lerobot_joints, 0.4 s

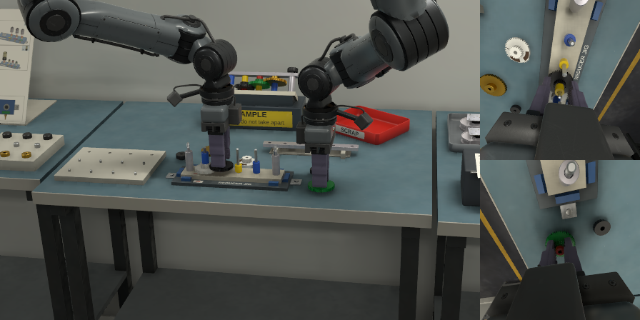R joints 2 24 -31 81 -47 -61 -14, 331 -202 25, 0 0 -100, 100 0 0, 18. L joints 22 7 -56 66 -54 -63 15, 354 9 51, 0 0 -100, -100 0 0, 34. Torso joints 685. Base. Camera -1122 -388 693, 89 22 -39, 22 -98 -4
{"right_j1.pos": 1.7, "right_j2.pos": 23.6, "right_j3.pos": -31.0, "right_j4.pos": 80.6, "right_j5.pos": -47.5, "right_j6.pos": -61.0, "right_j7.pos": -13.7, "right_grip.pos": 19, "left_j1.pos": 22.0, "left_j2.pos": 7.0, "left_j3.pos": -56.5, "left_j4.pos": 66.3, "left_j5.pos": -54.4, "left_j6.pos": -62.7, "left_j7.pos": 15.1, "left_grip.pos": 36, "t1.pos": 684.6, "forward.pos": 0.0, "left.pos": 0.0, "turn_left.pos": 0.0}

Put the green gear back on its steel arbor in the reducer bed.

{"right_j1.pos": -1.4, "right_j2.pos": 17.2, "right_j3.pos": -19.0, "right_j4.pos": 90.1, "right_j5.pos": -66.6, "right_j6.pos": -72.9, "right_j7.pos": -4.3, "right_grip.pos": 0, "left_j1.pos": 20.6, "left_j2.pos": 6.4, "left_j3.pos": -48.4, "left_j4.pos": 71.6, "left_j5.pos": -66.4, "left_j6.pos": -68.9, "left_j7.pos": 20.7, "left_grip.pos": 36, "t1.pos": 684.3, "forward.pos": -0.2, "left.pos": 0.1, "turn_left.pos": 0.0}
